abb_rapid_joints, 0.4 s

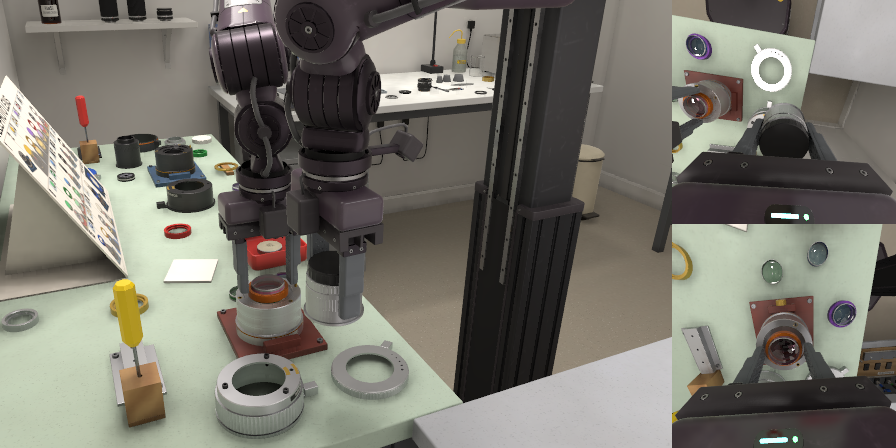R joints 71 -10 -112 63 -65 -9 75, 407 102 87, 1 0 -100, -100 1 -1, 56. L joints 67 63 -94 109 -70 -18 137, 389 277 157, 0 0 -100, -6 100 0, 58. Torso joints 917. Base. Camera 611 774 471, -38 -84 -40, -91 41 1
T_ROB_R: MoveAbsJ [70.7,-10.5,-112.4,62.7,-64.6,-9.2,75.5], vmax, fine, tool0;
T_ROB_R: g_MoveTo 56.2;
T_ROB_L: MoveAbsJ [67.2,62.9,-93.6,109.3,-70.2,-17.7,137.0], vmax, fine, tool0;
T_ROB_L: g_MoveTo 58.3;
Set_torso [917.1];
Set_base [0.0,0.0,0.0];

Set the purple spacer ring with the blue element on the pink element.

T_ROB_R: MoveAbsJ [72.5,-9.3,-110.6,66.3,-66.9,-9.5,77.4], vmax, fine, tool0;
T_ROB_R: g_MoveTo 64.9;
T_ROB_L: MoveAbsJ [67.3,63.0,-93.6,109.4,-70.3,-17.7,137.1], vmax, fine, tool0;
T_ROB_L: g_MoveTo 40.3;
Set_base [-0.2,-0.2,0.0];
